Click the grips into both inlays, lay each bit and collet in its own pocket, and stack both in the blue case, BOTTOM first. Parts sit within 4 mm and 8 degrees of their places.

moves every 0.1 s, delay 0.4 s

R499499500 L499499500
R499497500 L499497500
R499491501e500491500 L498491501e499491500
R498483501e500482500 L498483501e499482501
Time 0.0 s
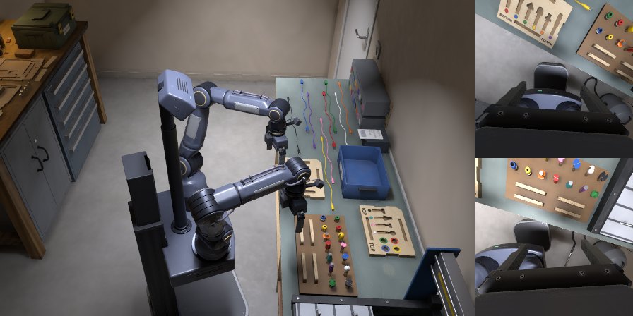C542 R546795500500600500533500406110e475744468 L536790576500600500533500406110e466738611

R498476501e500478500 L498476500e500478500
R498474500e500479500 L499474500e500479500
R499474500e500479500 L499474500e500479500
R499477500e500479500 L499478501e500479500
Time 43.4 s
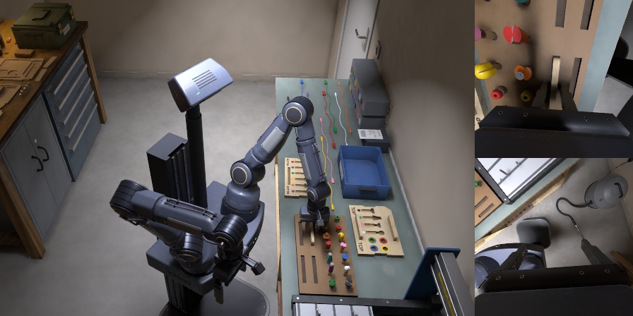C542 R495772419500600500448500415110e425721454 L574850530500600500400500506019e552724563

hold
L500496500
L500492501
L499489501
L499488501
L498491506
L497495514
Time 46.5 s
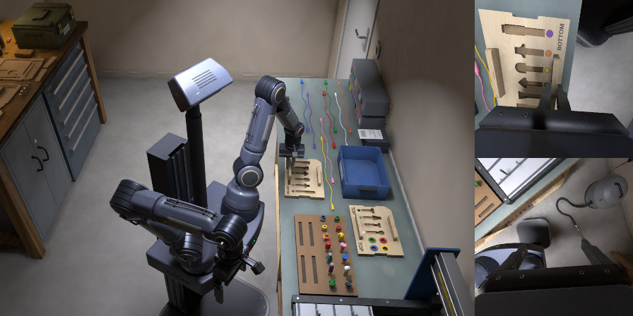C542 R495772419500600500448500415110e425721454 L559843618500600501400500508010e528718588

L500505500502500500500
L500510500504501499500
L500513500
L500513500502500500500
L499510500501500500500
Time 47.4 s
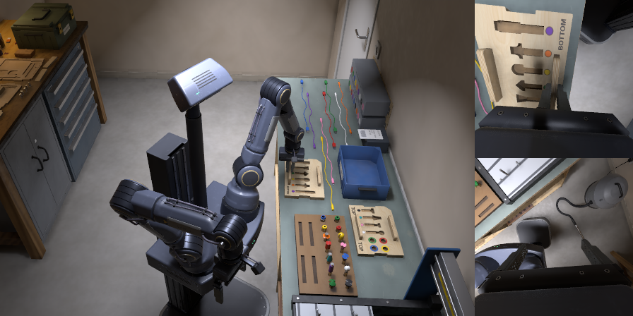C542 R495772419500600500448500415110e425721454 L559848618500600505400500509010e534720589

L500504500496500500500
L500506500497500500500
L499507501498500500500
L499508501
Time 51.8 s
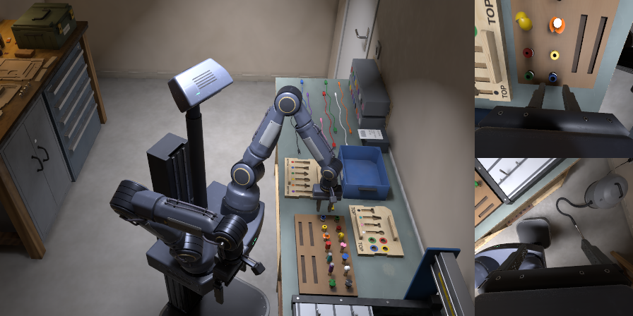C542 R495772419500600500448500415110e425721454 L588840549500600500400500506034e545721575

hold
hold
hold
hold
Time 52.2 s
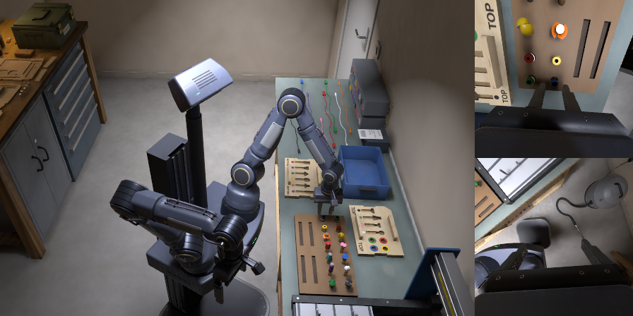C542 R495772419500600500448500415110e425721454 L588842547500600500400500506034e547722574

L499506501
L498512501
L498516501
L499516501
L499512501500499500500
L499506501500499500482
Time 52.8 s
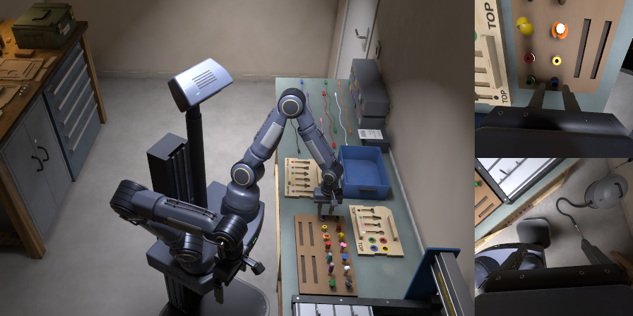C542 R495772419500600500448500415110e425721454 L588843548500600500400500506034e548723573

hold
hold
hold
hold
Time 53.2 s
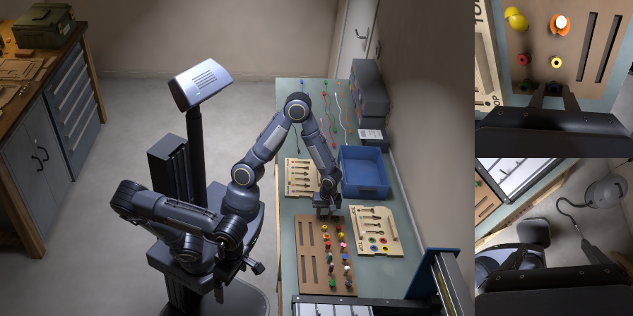C542 R495772419500600500448500415110e425721454 L588850548500600500400500505034e552725571

hold
L500499500500500500494
hold
hold
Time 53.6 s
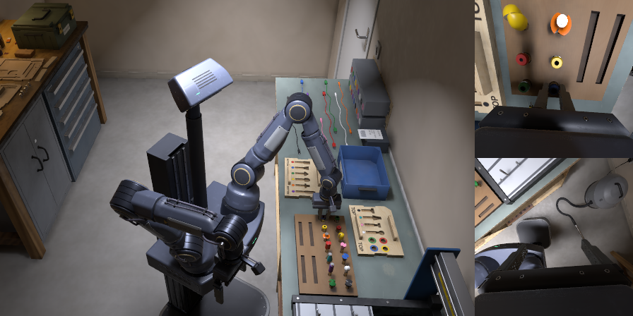C542 R495772419500600500448500415110e425721454 L588850548500600500400500505020e553725570

hold
L499496501
L499491501
L499483501
L499478500500501499500
L503478497500502500500
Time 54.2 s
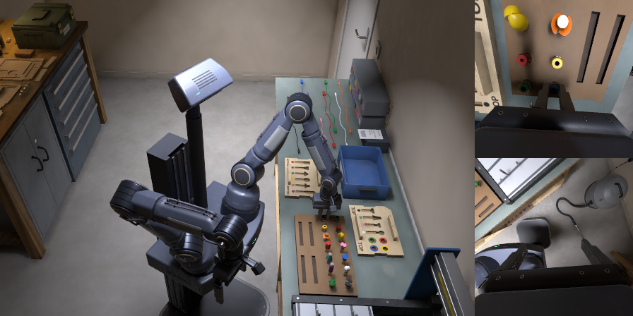C542 R495772419500600500448500415110e425721454 L588850548500600500400500505020e553725570

L508483493500504500500
L517490486500509500500
L526495480500514500500
L536498473500518500500
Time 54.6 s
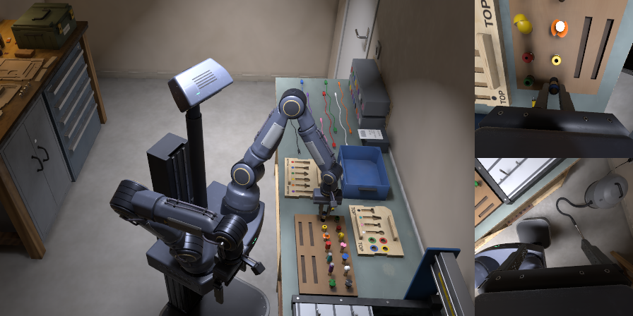C542 R495772419500600500448500415110e425721454 L588843548500600500400500506020e548723573

L544499467500521500500
L547499463500524499500
L548499462500525499500
L546499464500524499500
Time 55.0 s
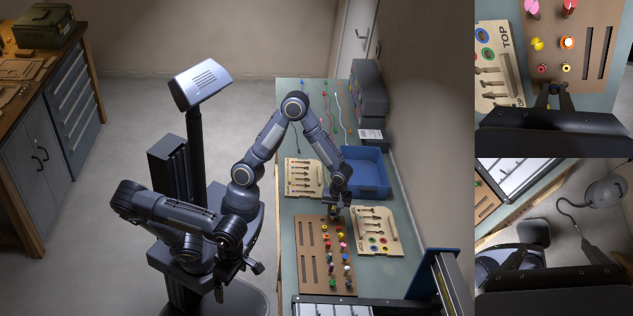C542 R495772419500600500448500415110e425721454 L597839541500600500402500522020e550724571

L543499467499521499500
L535501474499517499500
L526505482500513499500
L516508489500508499500
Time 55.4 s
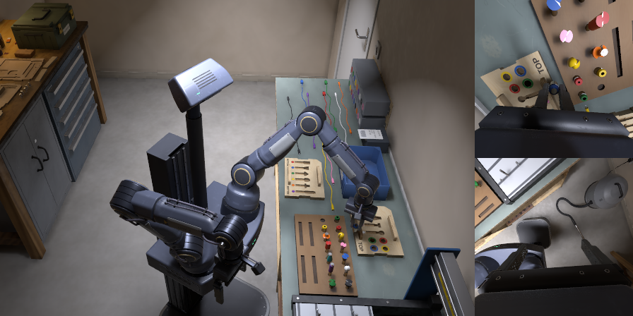C542 R495772419500600500448500415110e425721454 L618839525500600501416499555020e564733562

L507509495499504500500
L502507498
L500504500
hold
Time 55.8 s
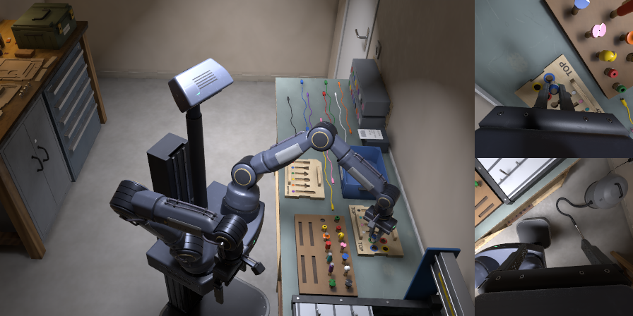C542 R495772419500600500448500415110e425722454 L632840514500600501432500573020e575745554

L499500500
hold
hold
hold
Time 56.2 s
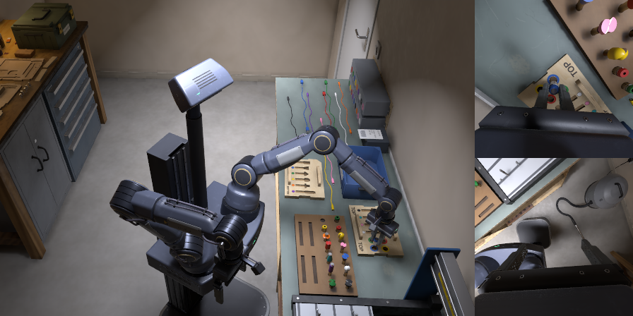C542 R495772419500600500448500415110e425722454 L634843513500600500434500575020e577748553

L500505501
L501511501
L501513501
L500513501
L500512501
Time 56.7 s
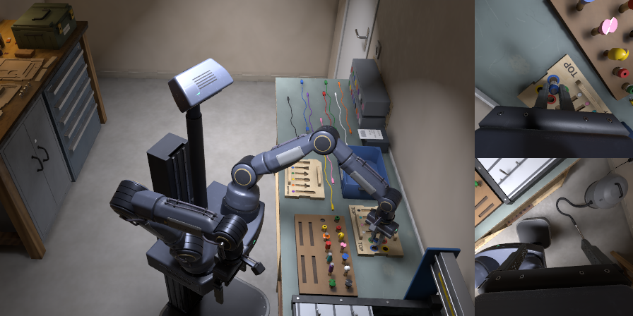C542 R495772419500600500448500415110e425722454 L634843513500600500434500575020e577748553

L499512501
L499508501
L499504500500500499510
L500501500500500499508
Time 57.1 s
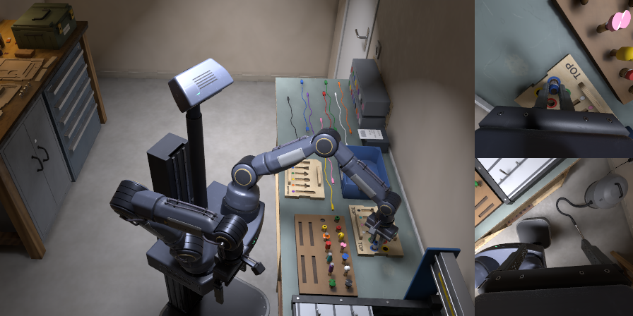C542 R495772419500600500448500415110e425722454 L634849513500600500434500575020e579751552

hold
hold
hold
hold
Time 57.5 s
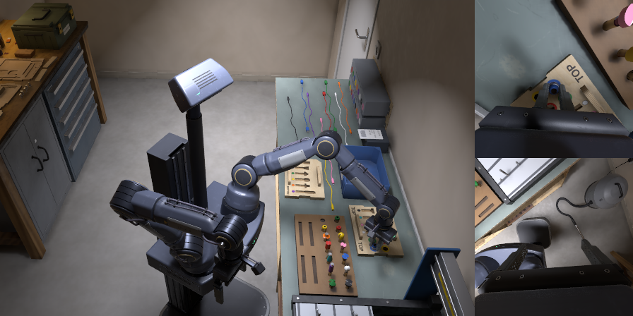C542 R495772419500600500448500415110e425722454 L634853513500600500434500575020e580753552

hold
hold
L499496500
L498491500500500501508
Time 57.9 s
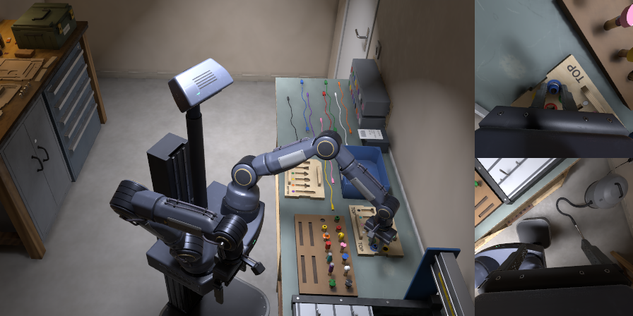C542 R495772419500600500448500415110e425722454 L634853513501600500434500575028e580753552

L495485499499501502500
L492480496497502505500
L484482492494505510500
L475486488491508515500
L466488482488510520500
L460489479486512524500
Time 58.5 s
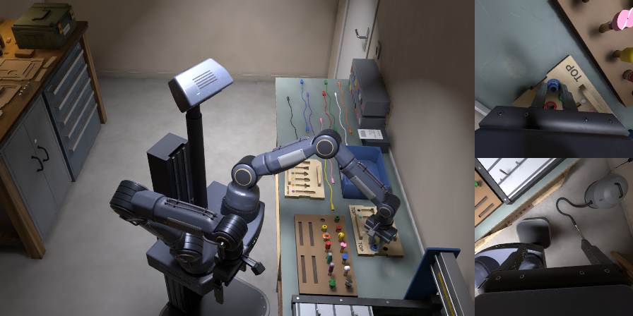C542 R495772419500600500448500415110e425722454 L634849513499600499434500575028e579751552

L456490477485513527500
L458490478485513527500
L463491480486511523500
L470493485489509518500
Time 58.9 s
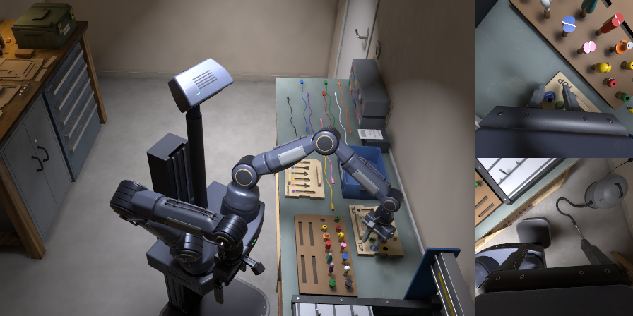C542 R495772419500600500448500415110e425722454 L624843507478597488443497582036e580752557

L480497491493506512500
L488503495496503507500
L494508498498501504500
L497509499
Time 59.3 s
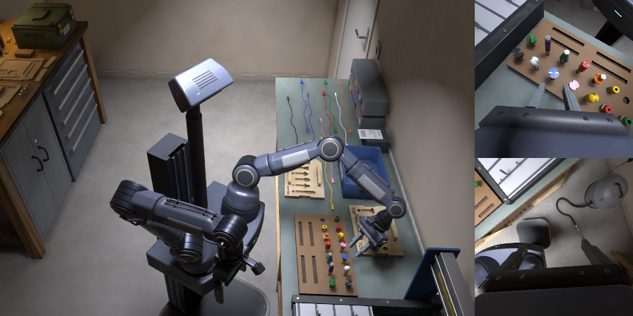C542 R495772419500600500448500415110e425722454 L606839497441577477461498592036e586763557

L499508500500500500500
L499505501
hold
hold
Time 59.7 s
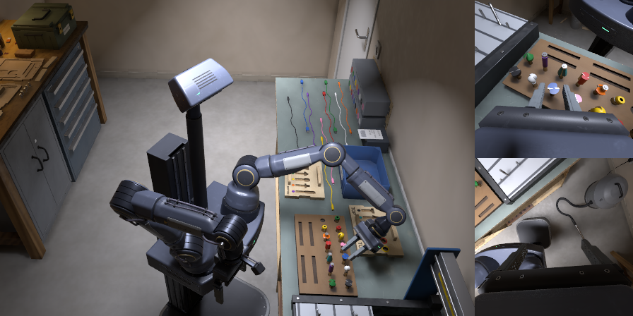C542 R495772419500600500448500415110e425722454 L600840494430567475466500594036e588768556

hold
L500499500
hold
hold
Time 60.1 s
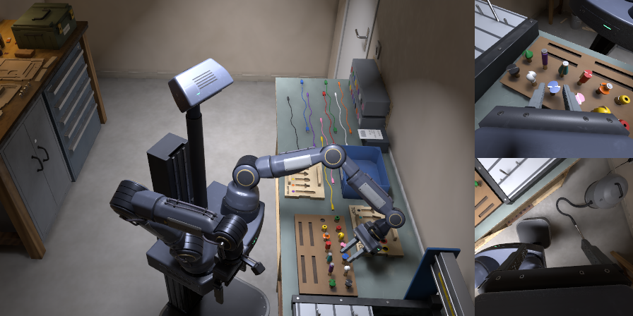C542 R495772419500600500448500415110e425722454 L600843494430567475466500594036e588770556

hold
L500505501
L500512501
L500516501
L500515501
L500511501
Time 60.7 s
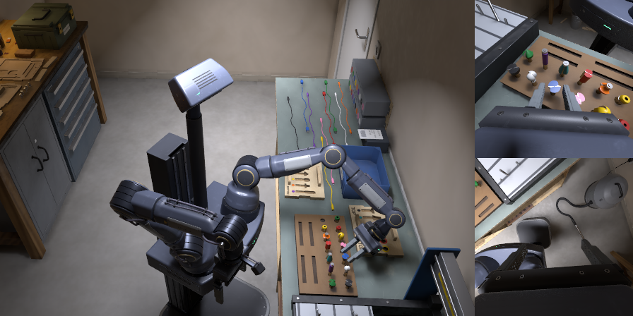C542 R495772419500600500448500415110e425722454 L600843494430567475466500594036e588770556

L500506501500500500473
hold
hold
hold
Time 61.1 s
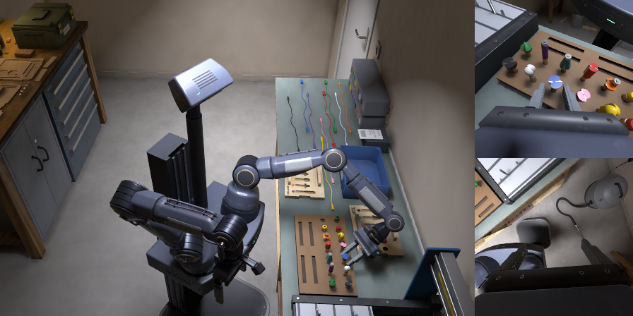C542 R495772419500600500448500415110e425722454 L601849494430567475467500594036e589774555

hold
hold
hold
L499499500500500500497
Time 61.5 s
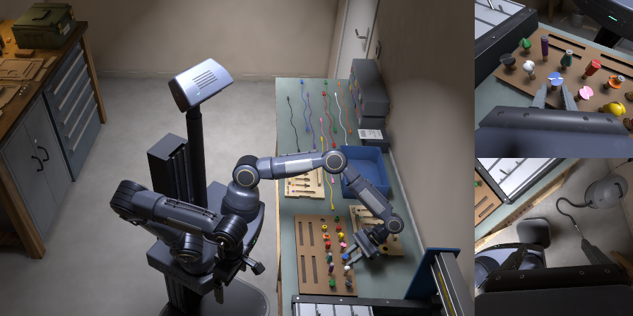C542 R495772419500600500448500415110e425722454 L601850494430567475467500594020e590775555

L499499500500500500497
L499499501500500499497
L499499501500500499497
L499499500500500500497
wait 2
L499495501
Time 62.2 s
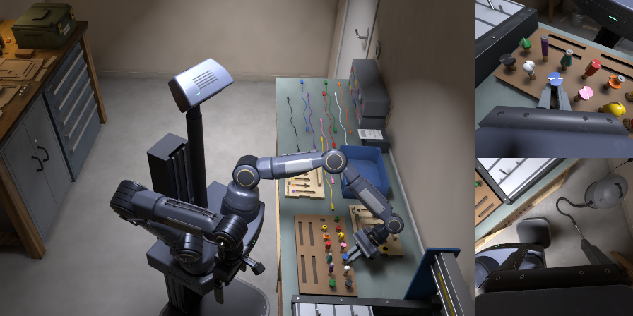C542 R495772419500600500448500415110e425722454 L601850494430567475467500594011e590775555

L499490501
L499482501e497489499
L499474501e495484500
L498464506501498500500
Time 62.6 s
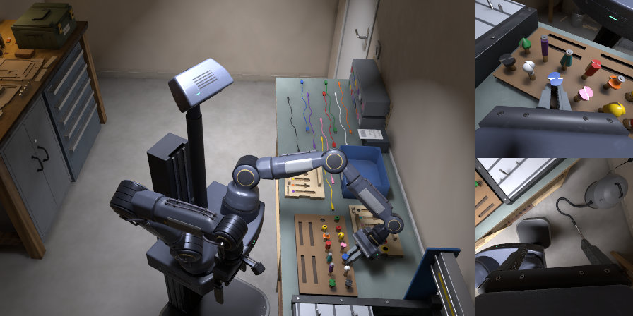C542 R495772419500600500448500415110e425722454 L601850494430567476467499594011e590775555

L497458513504494501500
L495459525508489501500
L493465536512484502500
L491475549516477502500
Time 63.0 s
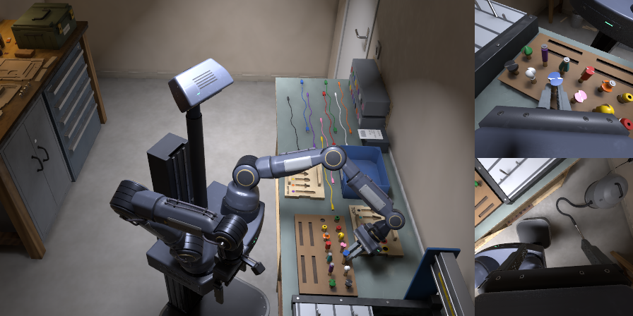C542 R495772419500600500448500415110e425722454 L601843495430567475466500594011e588770555

L489486558520472503500
L487497564522470503500
L487504566522470503500
L487509568522469503500
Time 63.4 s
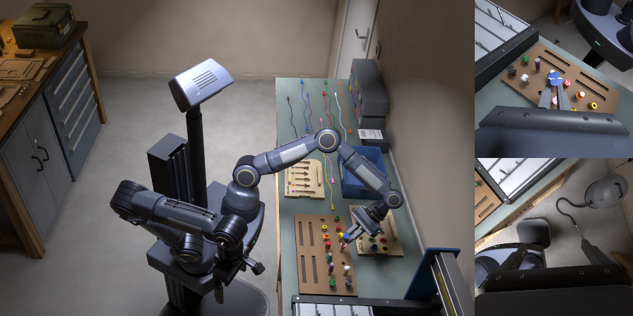C542 R495772419500600500448500415110e425721454 L599827505433569472452489587011e581754565

L487510567523469503500
L487511568523468503500
L487511567523469503500
L487511568523469503500
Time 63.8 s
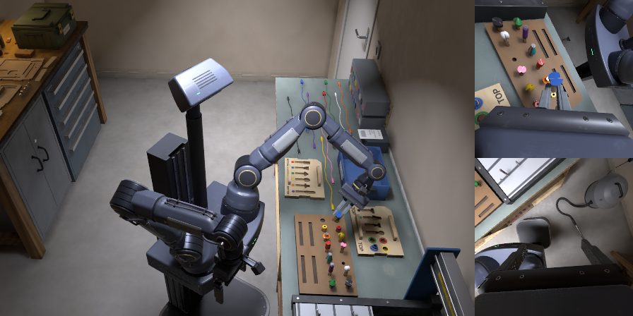C542 R495772419500600500448500415110e425721454 L594824531444576468421464550011e567738580

L487511569524468503500
L487511569524467503500
L487511569524468503500
L487511568523469503500
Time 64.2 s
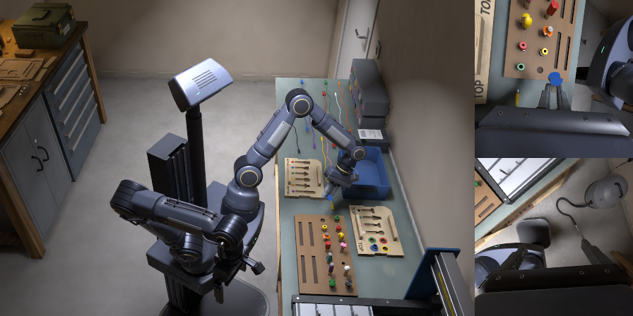C542 R495772419500600500448500415110e425721454 L588829561456585471412452494011e554730586

L487511568523468503500
L487511567523469503500
L488510563522471503500
L491509550518477502500
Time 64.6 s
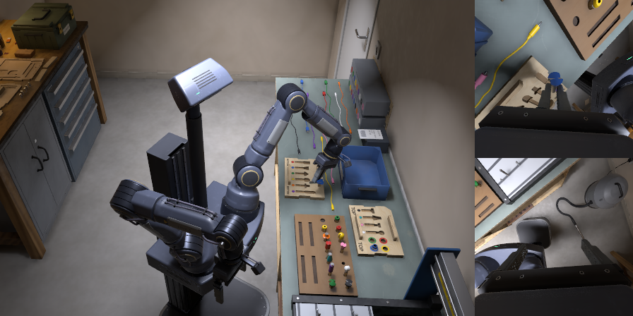C542 R495772419500600500448500415110e425721454 L582835591463591482432461437011e548727589

L493507538514483502500
L496507523509489501500
L497508512504494500500
L499506505
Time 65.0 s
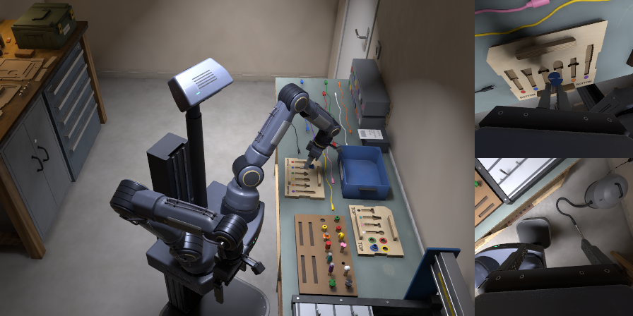C542 R495772419500600500448500415110e425721454 L576839619464593496472486405011e551729591

L500503501501500500500
hold
hold
L499499500
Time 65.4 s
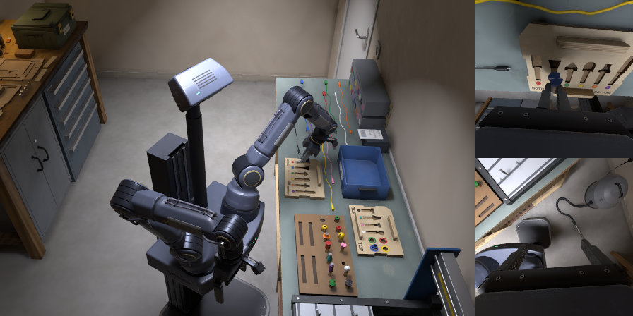C542 R495772419500600500448500415110e425721454 L574843631462593503491499400011e556733593

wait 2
L498501500
L496504499
L495505499
L495505500
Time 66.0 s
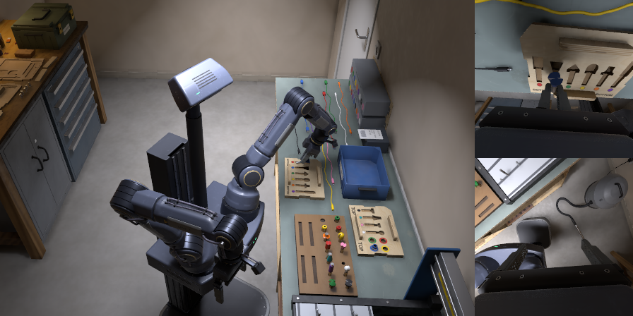C542 R495772419500600500448500415110e425721454 L574844631462593503491500400011e556734593

L496507500
L497510499
L499509499500500499500
L499506500
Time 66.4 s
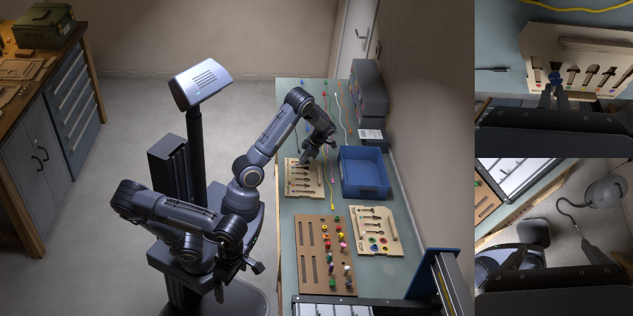C542 R495772419500600500448500415110e425721454 L573846631462593503491500400011e557734593

L500504500
L501504500
L502505500500500500504
L502504500
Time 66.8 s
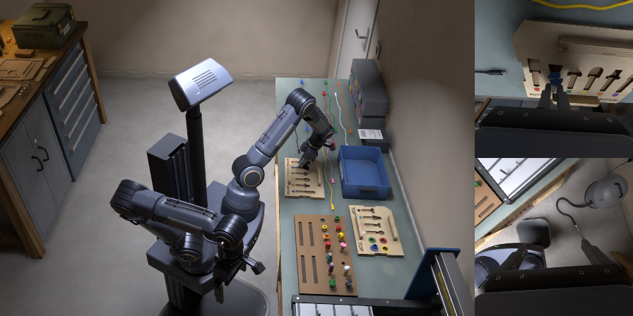C542 R495772419500600500448500415110e425721454 L572850631463593503491500400011e558736593

L503502499
L503501499
L502501499
L500501500500500500510
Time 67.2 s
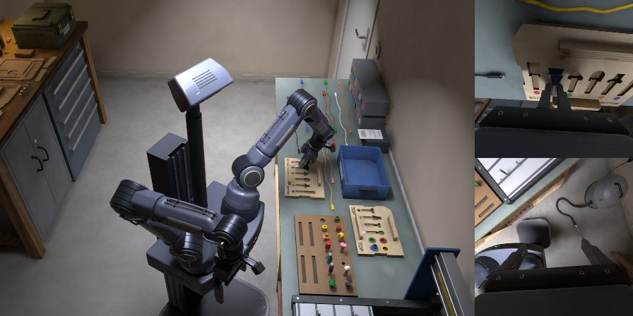C542 R495772419500600500448500415110e425721454 L573852631463593503491500400011e560737594

L500500500500500500505
hold
hold
hold
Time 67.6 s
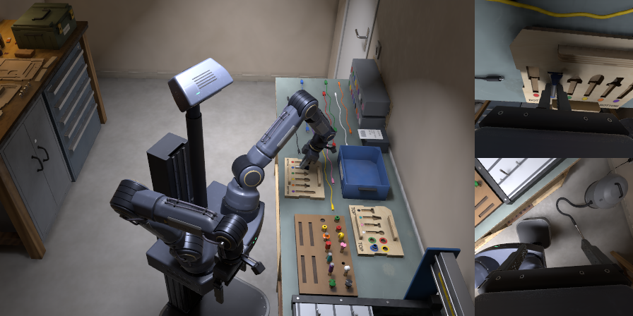C542 R495772419500600500448500415110e425721454 L574853631463593503491500400011e561738594

hold
hold
hold
hold
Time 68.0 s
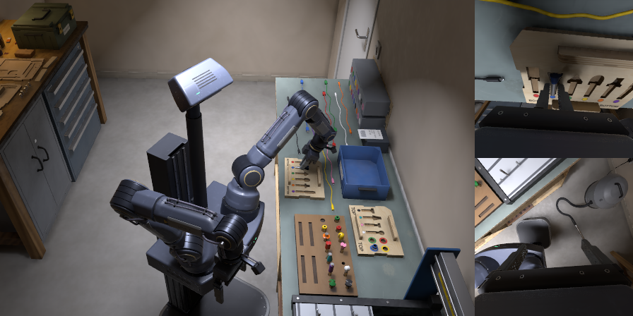C542 R495772419500600500448500415110e425721454 L575853631462593503491500400016e561738594

hold
hold
L498499500
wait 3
L499496499
L499492499
L499486500
L500482500500501500518
L501485495499503499500
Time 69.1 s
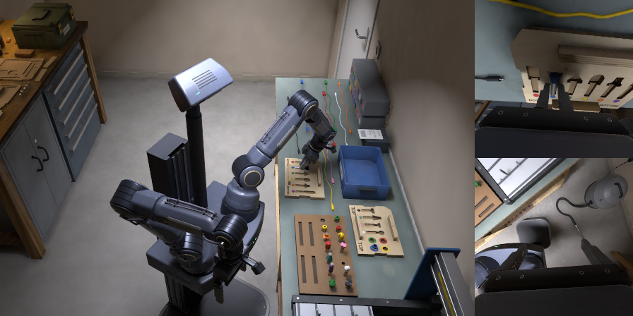C542 R495772419500600500448500415110e425721454 L574853631463593503491500400016e561738594

L503490489499506498500
L506495478498511498500
L510496467497516497500
L514496456495522496500
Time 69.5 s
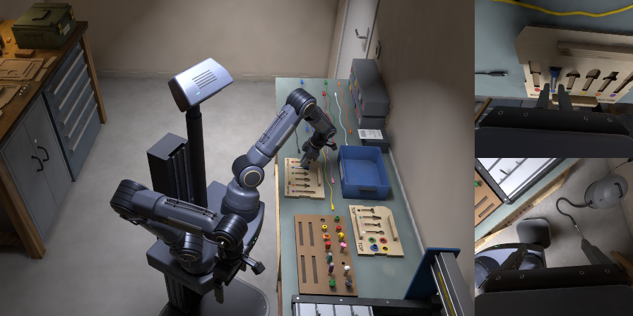C542 R495772419500600500448500415110e425721454 L574848631463593504490500400016e558735593

L517495447494528495500
L518495442493530495500
L519495439493531494500
L519495439493532494500
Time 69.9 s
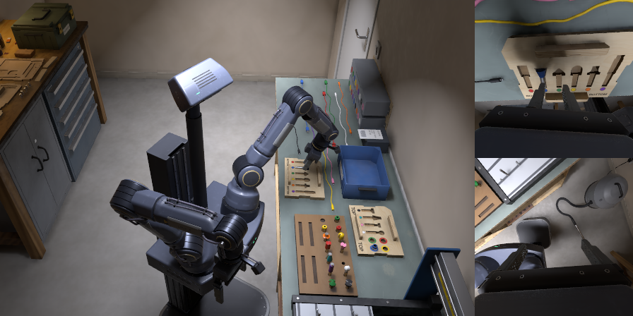C542 R495772419500600500448500415110e425721454 L577845622467594506475498403034e554731590

L519495438493532494500
L520495437493532494500
L520495437493532494500
L519496442493530494500
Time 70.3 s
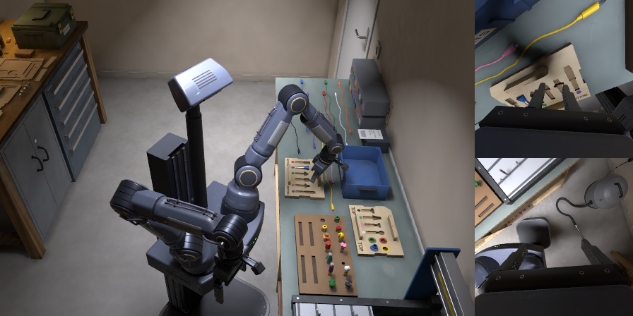C542 R495772419500600500448500415110e425721454 L586843597478597510435493425034e549726585

L517496447493527495500
L514497455494523496500
L510498467496517497500
L506501480497511498500
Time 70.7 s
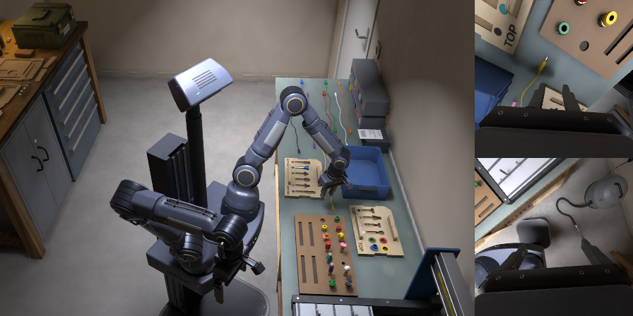C542 R495772419500600500448500415110e425721454 L595841569491599508406495466034e550725580

L503505490498506499500
L501505497499502499500
L500503500
hold
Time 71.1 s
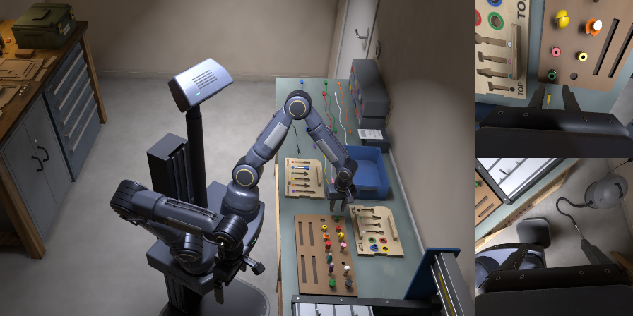C542 R495772419500600500448500415110e425721454 L602840549499600501400499500034e554727577

hold
hold
hold
hold
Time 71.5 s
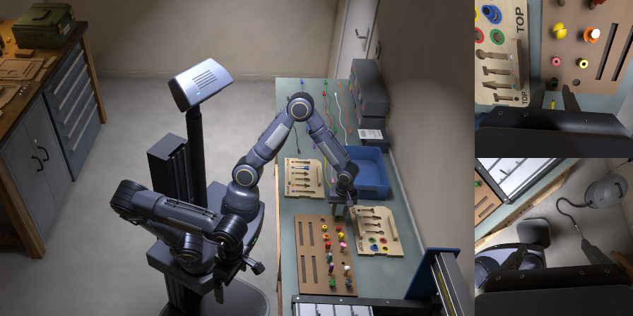C542 R495772419500600500448500415110e425721454 L603842546500600500400500506034e556728576

L499506502
L499512503
L499516503
L499516501
L498512500
L499506501500500500482
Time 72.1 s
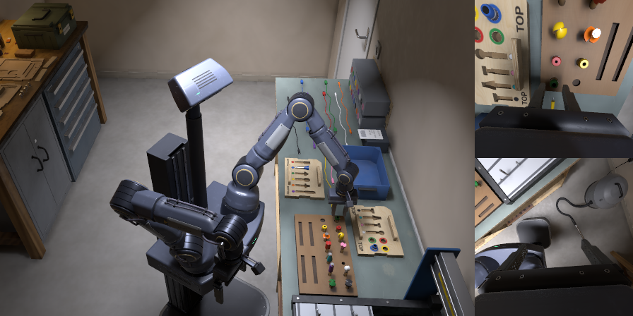C542 R495772419500600500448500415110e425721454 L603843547500600500400500505034e556728576

L499502501
hold
hold
hold
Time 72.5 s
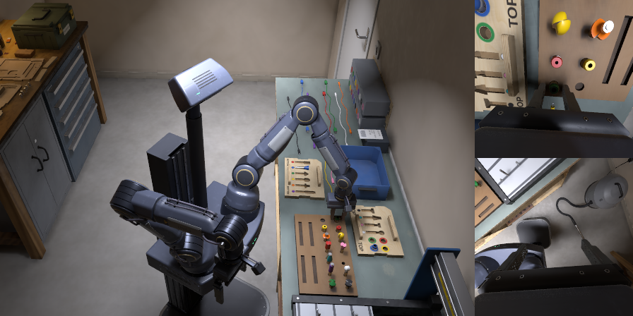C542 R495772419500600500448500415110e425721454 L603850547500600500400500505034e560731574

hold
L499499501500500500495
hold
hold
